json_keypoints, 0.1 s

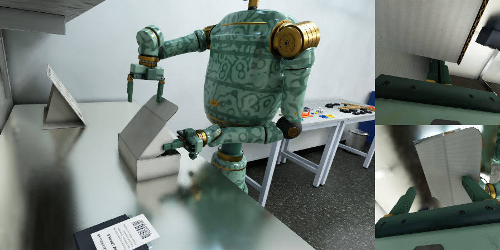R 444 -24 1158, 5 0 -100, -100 -2 -5, 100. L 411 109 1023, 100 4 -6, -4 100 -3, 2. Base. Camera 721 748 1353, -49 -81 -33, -87 49 10
{"right": {"points": [438.1, -24.4, 1277.7, 504.4, -22.8, 1161.0, 384.2, -25.7, 1154.8]}, "left": {"points": [291.0, 104.3, 1029.9, 410.3, 120.1, 1022.3, 411.2, 98.0, 1022.9]}, "base": [0.0, 0.0, 0.000]}

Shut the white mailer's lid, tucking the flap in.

{"right": {"points": [423.7, -24.3, 1257.8, 488.4, -22.6, 1141.2, 372.2, -25.5, 1134.8]}, "left": {"points": [291.1, 105.3, 1029.5, 410.3, 120.1, 1020.6, 411.1, 99.9, 1021.3]}, "base": [-0.1, -0.1, 0.000]}
